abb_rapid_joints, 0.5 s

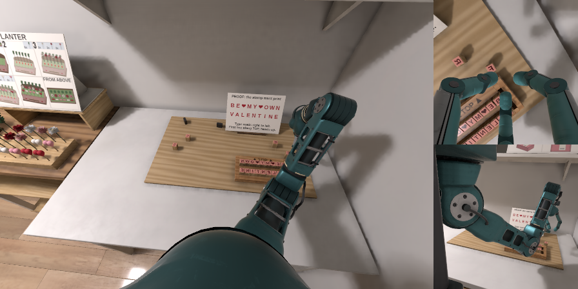R joints 33 48 106 27 -113 138, 532 -269 140, 14 -27 -95, -92 -39 -3, 26, tips 0 -21 152, 18 11 153, -18 11 153. Torso joints 485. Base. Camera 107 7 596, 64 6 -76, 9 -100 0
MoveAbsJ [33.5,48.3,105.7,27.5,-113.3,137.5], vmax, fine, tool0;
g_MoveTo 25.8;
Set_thumb [0.0,-21.4,152.4];
Set_index [18.3,10.6,152.8];
Set_middle [-18.3,10.6,152.6];
Set_torso [484.8];
Set_base [0.0,0.0,0.0];

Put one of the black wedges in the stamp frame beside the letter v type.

MoveAbsJ [33.5,48.7,105.6,27.5,-113.5,137.7], vmax, fine, tool0;
Set_index [18.5,10.5,152.9];
Set_middle [-18.3,10.4,152.6];
Set_torso [475.5];
